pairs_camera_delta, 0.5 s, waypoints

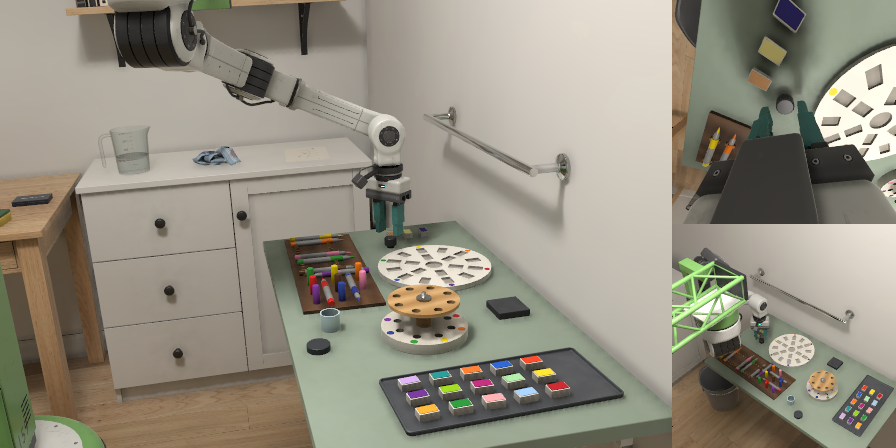R 125 9 1614, 5 95 32, 77 16 -61, 38. Base. Camera 1334, -5 -95 -32

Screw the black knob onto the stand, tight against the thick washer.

position x=+4 y=+32 z=+10 rotation rx=+0.0 ry=+0.1 rz=+0.0 | base forward=+0 left=+0 turn_left=+0.0
